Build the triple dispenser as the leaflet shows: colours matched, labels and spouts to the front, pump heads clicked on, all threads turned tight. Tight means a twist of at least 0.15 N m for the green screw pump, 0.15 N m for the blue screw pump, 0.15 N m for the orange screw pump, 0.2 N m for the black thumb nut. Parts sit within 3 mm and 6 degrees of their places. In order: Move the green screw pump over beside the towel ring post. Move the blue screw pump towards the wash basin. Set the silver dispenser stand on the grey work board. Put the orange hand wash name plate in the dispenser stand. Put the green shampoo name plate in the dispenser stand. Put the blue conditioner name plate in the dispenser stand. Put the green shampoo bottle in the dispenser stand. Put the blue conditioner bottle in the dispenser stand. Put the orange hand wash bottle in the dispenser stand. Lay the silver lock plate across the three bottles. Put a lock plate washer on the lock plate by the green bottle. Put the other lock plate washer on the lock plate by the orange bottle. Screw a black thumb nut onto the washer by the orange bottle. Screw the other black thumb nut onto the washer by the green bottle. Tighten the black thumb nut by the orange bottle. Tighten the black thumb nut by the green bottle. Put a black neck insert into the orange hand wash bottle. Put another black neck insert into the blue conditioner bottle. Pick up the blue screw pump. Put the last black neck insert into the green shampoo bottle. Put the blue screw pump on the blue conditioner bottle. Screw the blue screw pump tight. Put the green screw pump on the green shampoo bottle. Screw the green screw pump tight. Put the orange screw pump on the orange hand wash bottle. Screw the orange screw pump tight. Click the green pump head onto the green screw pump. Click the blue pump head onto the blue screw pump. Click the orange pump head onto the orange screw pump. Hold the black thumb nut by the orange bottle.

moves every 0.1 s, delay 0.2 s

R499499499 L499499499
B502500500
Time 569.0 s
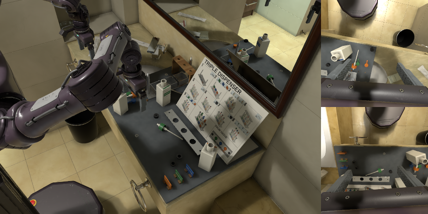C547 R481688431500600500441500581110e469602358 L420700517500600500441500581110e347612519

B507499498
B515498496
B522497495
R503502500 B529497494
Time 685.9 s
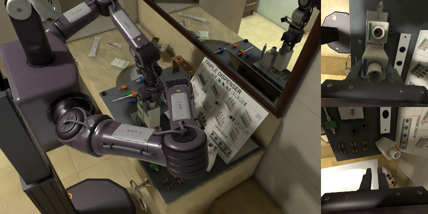C547 R538717397530595495583476550014e517625332 L497725453500600500587500550055e452626504

L498500501
L498499500
hold
L498503500
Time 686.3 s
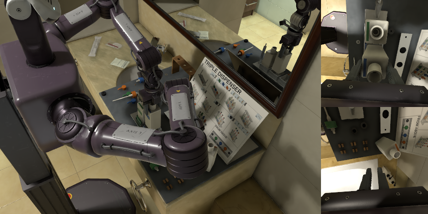C547 R538717397530595495583476550014e517625332 L498728453500600500587500549055e452628504

L498509499
L498514499
L498518500500499499500
L499518500
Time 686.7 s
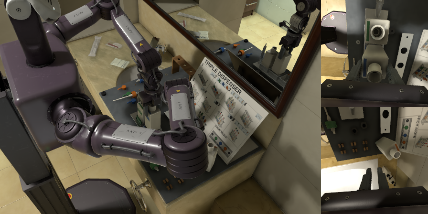C547 R538717397530595495583476550014e517625332 L498731453500600500587500549055e453629504

L499514500
L499509500
hold
hold
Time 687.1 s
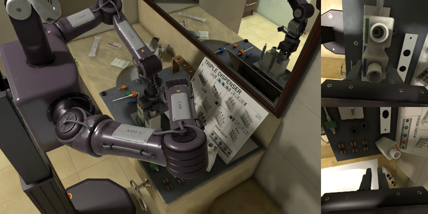C547 R538717397530595495583476550014e517625332 L498739453501600500586499550055e454634503

hold
hold
L499500500500501500513
hold
hold
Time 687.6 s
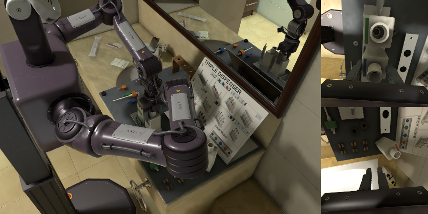C547 R538717397530595495583476550014e517625332 L498739453501600500587499550055e455635503

L498499500
hold
hold
hold
hold
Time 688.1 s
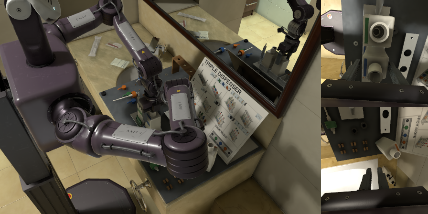C547 R538717397530595495583476550014e517625332 L498739453500600500587499549068e455635503

hold
hold
L498500501
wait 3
R504502504499496503540 L499488501e498492501
R512506509498490506540 L498475504e495483502
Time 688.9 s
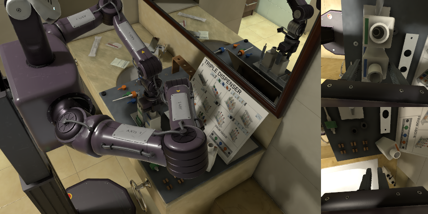C547 R538717397530595495583476550014e517625332 L497739453500600500587499549068e455635503

R523512515498482511540 L497466516501500499500
R531516520498475515540 L496463529503500499492
R531515521499475515540 L494465542505499499500
R526512519500478513540 L493468552506499498500
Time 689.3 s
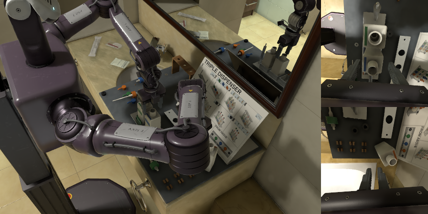C547 R546721401518598497573488567015e519626335 L497728458502600502587498549068e451628506

R518508513501484509540 L492472556506500498500e469480518
R510503507501490505533e503500517 L491475557506500498500e470483516
R503500502 L491482558507500498500e472490515
L491490559507500498500e474496514
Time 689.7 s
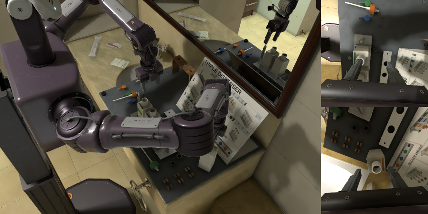C547 R557727409500600500550500586080e523628348 L494713484505599511586490550060e435617516

L492500561507500498500e476501513
L493507561507500497500
L493510558507500497500
L493511551507500498500
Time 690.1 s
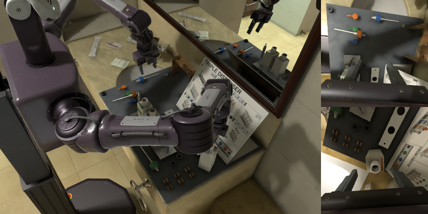C547 R557726409500600500550500587084e523628349 L492712508508598520586483548060e425616521

L494508536505500499500
L497504521503500499500
L498501510
hold
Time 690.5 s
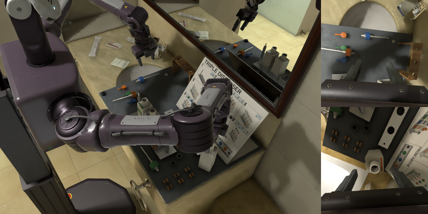C547 R557726409500600500550500587084e523628349 L489716527510596527586478546060e417620526

hold
hold
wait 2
R499500499 L500499498
hold
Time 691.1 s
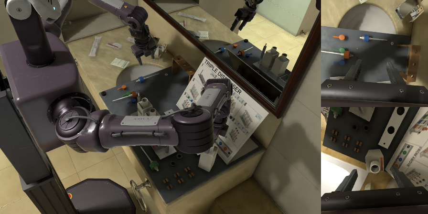C547 R557726409500600500550500587084e523628349 L489717529511595528586477546060e416620527

R500500499
hold
hold
hold
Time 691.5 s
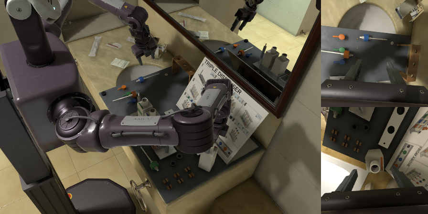C547 R557727409500600500550500587084e523628349 L490716529511595529586477546060e417620526

R499509499
R499520500
R499526500500501500500
R499526500
R499523499
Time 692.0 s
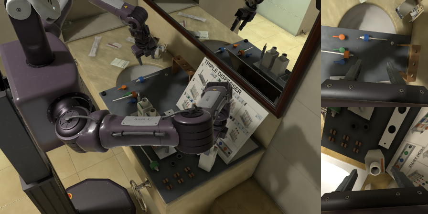C547 R557731409500600500550500587084e524630350 L489716529511595528586477546060e417620526

R499517499
R499508499
hold
R499499500
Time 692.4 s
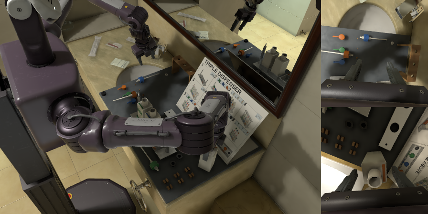C547 R557741409500600500551500586084e525635352 L490717529511595528586477546060e417620526

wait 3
R499499499500500500460
R498499499500500500460
R499499499500500500460
hold
hold
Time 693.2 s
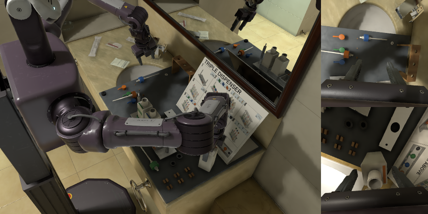C547 R557742409500600500551500586084e525636352 L490717529511595528586477546060e416620526

R498499500500500500460
R498499500500500500460
R499499500500500500490
R499495500500502500490
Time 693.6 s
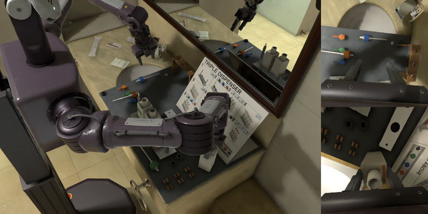C547 R557742409500600500551500586055e525636352 L490717529511595528586477546060e417620526

R498487501500506500490
R495482506500517500500
R490484513500533500500
R488488517500543500500
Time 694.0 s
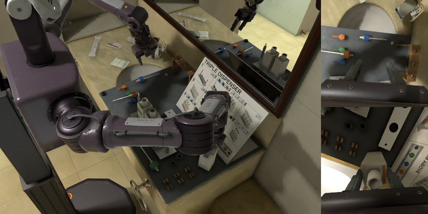C547 R557740410500600500554500584055e525635352 L490717529511595528586477546060e417620526

R487491518500546500500
R487492519500547500500e502506514
R487492519500548500500e502505513
R487492518500548500500e501500515
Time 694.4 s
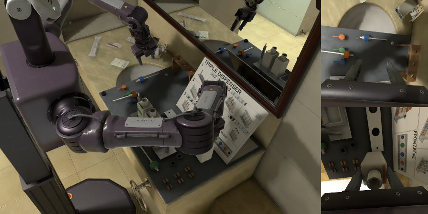C547 R553734417500600500592500539055e525636353 L490716529511595528586477546060e416620526

R487493518500547500500e500496517
R488492518500547500500e499492519
R488492518500548500500e499493519 Le504497498
R488491519500548499500e499495518
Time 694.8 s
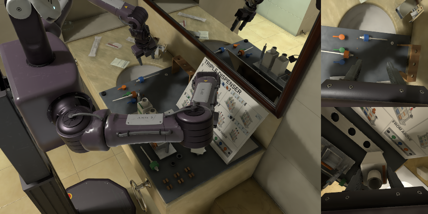C547 R547731426500600500591500459055e525635361 L490717529511595528586477546060e416620526

R487492518500548500500e498494520
R487492518500547500500e498496518
R488492518500548500500e498498518
R487492517500548500500e497496519
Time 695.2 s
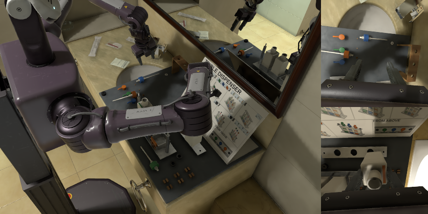C547 R542728434500600500548500412055e525633366 L490717529511595528586477546060e417619526

R486492517500548500500e496494519
R484492516500547500500e496495517
R481492514500548500500e496494515
R474492508500545500500e496491510
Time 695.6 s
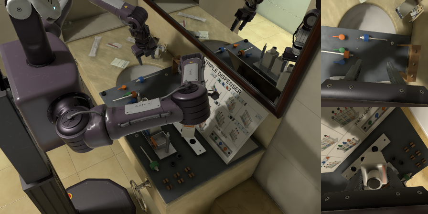C547 R537725442500600500477500403055e524631373 L490717529511595528586477546060e417619526

R464493500500541500500e498494503
R457495490500530500500e499492495
R454497480500515500500e500491489
R459503476
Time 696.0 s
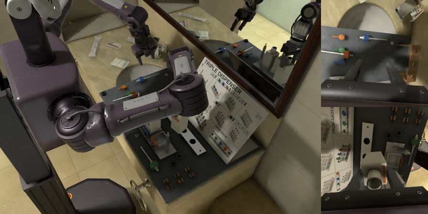C547 R525722446500600500421500439055e522627376 L490717529511595528586477546060e417619526

R470510481
R482516489
R493517496
R499513499
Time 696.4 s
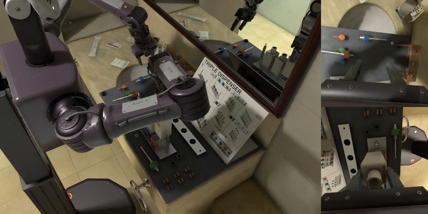C547 R508723438501600500413500450055e523626371 L489716529511595528585477546060e417619526

hold
R499500498
hold
hold
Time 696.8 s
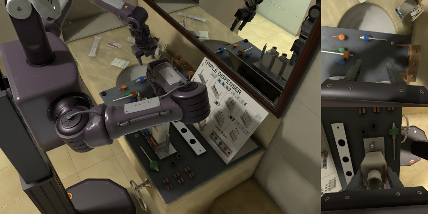C547 R507729437500600500414500450055e523629372 L490717529510595528586477546060e417619526

hold
hold
R500499499
hold
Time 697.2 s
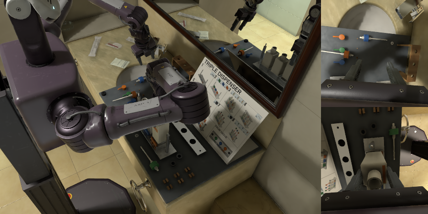C547 R507729437500600500414500450055e524629372 L489716529511595528586477546060e417619526

hold
R500505499
R500512500501501500500
R500517500
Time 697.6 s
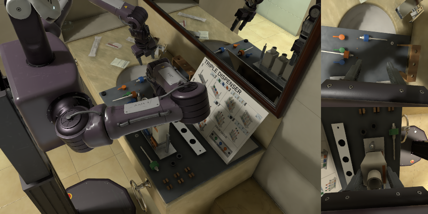C547 R507729437500600500414500450055e523629372 L489717529511595528586477546060e417619526

R500518499
R500515499e500506506
R499511499
R499505499
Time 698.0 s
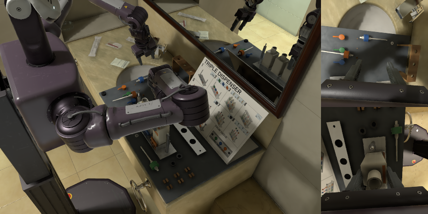C547 R507737437500600500413500451055e524633373 L490717529511595528586477546060e417619526

hold
hold
R499500499
R499501499500499500513
hold
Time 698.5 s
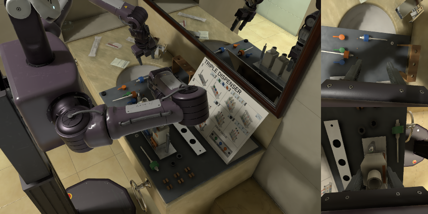C547 R507739437500600500413500450055e524634374 L489717529511595528586477546060e417619526

R499500499500500500500
hold
hold
hold
hold
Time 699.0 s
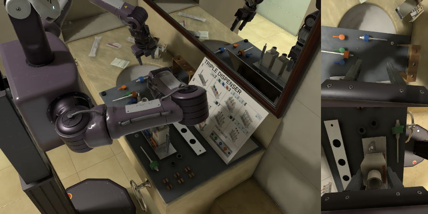C547 R507739438500600500413500450055e524634375 L489717529511595528586477546060e417619526

hold
hold
hold
R500488499
R500476499
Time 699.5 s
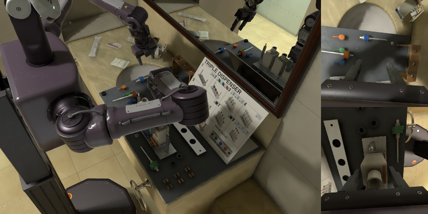C547 R507739438500600500413500450068e524635374 L490717529511595528586477546060e417619526

R500464499
R500457499
R509462505
R521473512e495485506
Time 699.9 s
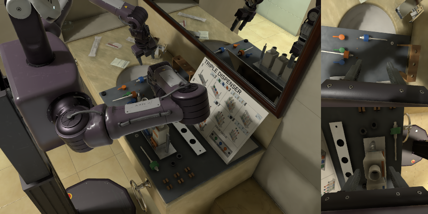C547 R507730438500600501413500450068e524630372 L490717529511595528586477546060e417619526

R535488521e495492517
R545501528e495501527
R544518526
R537533521
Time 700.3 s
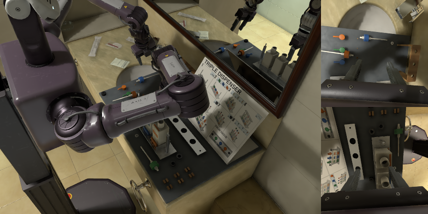C547 R516718443500600500413500450068e522623373 L489716529511595528586477546060e417619526

R524546513
R512554506
R506556502
R505551501
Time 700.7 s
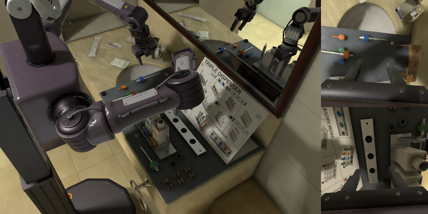C547 R532731453499600500413499450068e521632385 L490717529511595528586477546060e417619526

R503537501e495523514
R501523500
R500511499
hold
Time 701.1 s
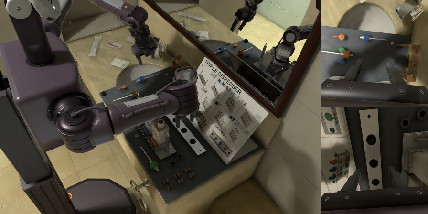C547 R535752455500600500413500450068e519644392 L490717529511595528586477546060e417619526

hold
hold
hold
hold
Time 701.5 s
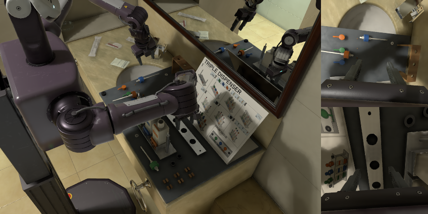C547 R535755455500600500413500450068e519646392 L489717529511595528586477546060e417619526

hold
hold
R499499498
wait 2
R499506499
R499514500
R499519500
R500520499
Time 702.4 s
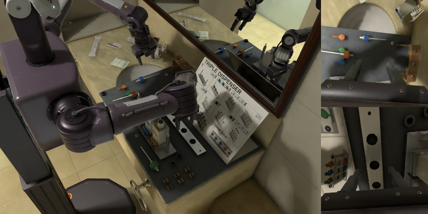C547 R535756455500600500413500450068e519647392 L489717529511595528586477546060e417619526

R499517499
R500511498
R500505498
hold
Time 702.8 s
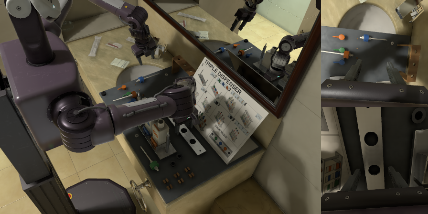C547 R535765455500600500413500450068e517653395 L490717529511595528586477546060e417619526

hold
hold
R499499499500500500460
R499499499500500500460
R499499499500500500460
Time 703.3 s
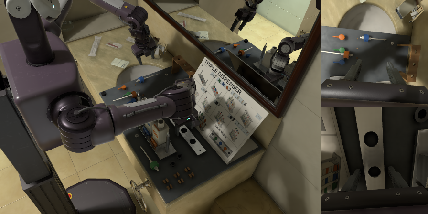C547 R535766455500600500413500450068e517654395 L489717529511595528586477546060e417619526

hold
R500499498500500500460
R500499498500500500460
R499499498500500500490
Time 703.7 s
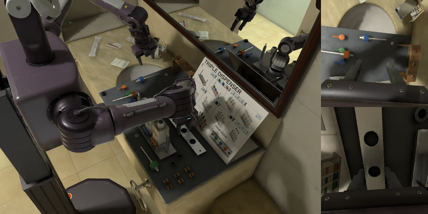C547 R535766455500600500413500450048e517654396 L489717529511595528586477546060e417619526

R499499498500500500490
R499494498500500500490
R499485499
R500470499
R500455498e505471493
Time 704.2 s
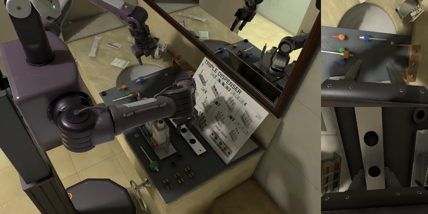C547 R535765455500600500413500450048e517653395 L490717529511595528586477546060e417619526

R495448498e504466492
R487447497
R476451497
R463460497
